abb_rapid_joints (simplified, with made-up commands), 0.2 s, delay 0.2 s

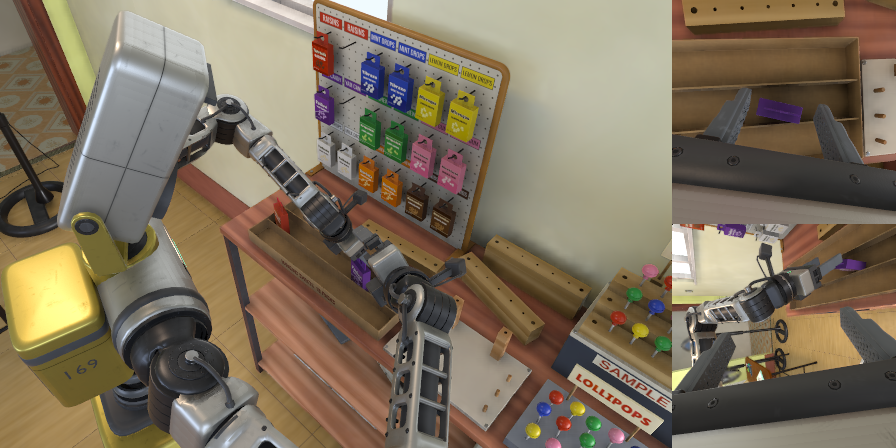R joints 73 73 -65 122 -56 46 -151, 405 -125 356, 23 85 -47, 26 -52 -81, 110. L joints 89 25 -111 101 52 -65 89, 511 74 129, 50 -1 -87, -1 -100 0, 66. Torso joints 473. Base. Camera 57 -579 1002, 36 61 -70, 85 -52 -1
T_ROB_R: MoveAbsJ [72.6,72.7,-64.6,122.0,-56.3,46.1,-150.7], v10, fine, tool0;
T_ROB_R: g_MoveTo 110.0;
T_ROB_L: MoveAbsJ [88.8,25.2,-111.0,101.1,52.1,-65.3,89.3], v10, fine, tool0;
T_ROB_L: g_MoveTo 66.3;
Set_torso [473.4];
Set_base [0.0,0.0,0.0];

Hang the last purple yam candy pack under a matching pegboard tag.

T_ROB_R: MoveAbsJ [72.2,72.8,-64.8,122.1,-56.4,45.7,-151.1], v10, fine, tool0;
T_ROB_L: MoveAbsJ [82.8,23.2,-113.6,96.1,46.0,-60.9,90.9], v150, fine, tool0;
Set_torso [476.6];
